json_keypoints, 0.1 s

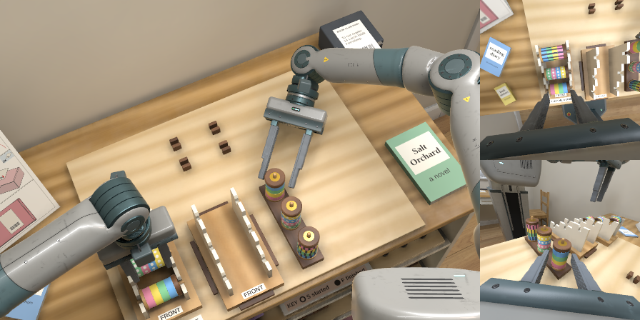R 559 -82 73, -64 64 -42, 71 70 -1, 56. L 448 236 179, 0 0 -100, 0 -100 0, 54. Base. Camera -10 209 1279, 47 -17 -87, -42 -90 -5
{"right": {"points": [635.9, -159.1, 123.3, 531.8, -109.1, 73.1, 586.0, -55.3, 72.5]}, "left": {"points": [448.3, 236.6, 299.5, 447.8, 199.4, 179.6, 447.9, 272.9, 179.3]}, "base": [0.0, 0.0, 0.000]}

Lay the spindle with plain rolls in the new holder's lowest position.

{"right": {"points": [625.3, -147.3, 113.8, 521.2, -97.7, 63.3, 575.3, -43.8, 62.6]}, "left": {"points": [448.3, 236.7, 299.4, 447.8, 199.6, 179.5, 447.9, 273.1, 179.3]}, "base": [0.0, -0.1, 0.000]}
